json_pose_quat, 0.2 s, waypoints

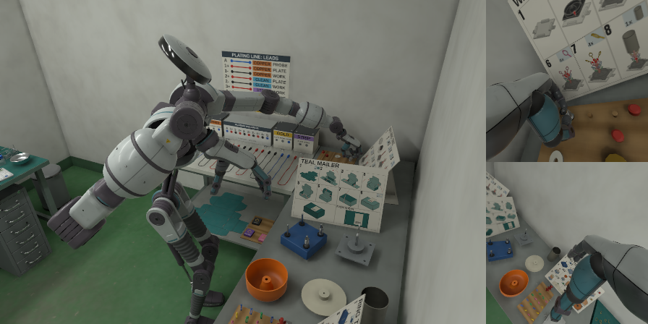R 348 -579 574, 1 0 -100, 100 0 1, 119, tips 21 -14 152, 30 130 154, 6 130 155. L 900 582 30, 0 0 -100, -100 -8 0, 6, tips 24 -38 133, 27 -74 135, 9 -54 92. Base. Camera 460 -1360 1127, -11 86 -51, 99 11 -3
{"right": {"position": [0.348, -0.579, 0.574], "rotation": [0.001, 0.707, 0.708, 0.003], "gripper": 0.119, "thumb": [0.021, -0.014, 0.152], "index": [0.030, 0.130, 0.154], "middle": [0.006, 0.130, 0.155]}, "left": {"position": [0.900, 0.582, 0.030], "rotation": [0.001, -0.735, 0.678, -0.001], "gripper": 0.006, "thumb": [0.024, -0.038, 0.133], "index": [0.027, -0.074, 0.135], "middle": [0.009, -0.054, 0.092]}, "base": [0.000, 0.000, 0.000]}

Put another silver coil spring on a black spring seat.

{"left": {"position": [0.900, 0.582, 0.031], "gripper": 0.000, "thumb": [0.025, -0.042, 0.131], "index": [0.028, -0.070, 0.133], "middle": [0.009, -0.053, 0.088]}}
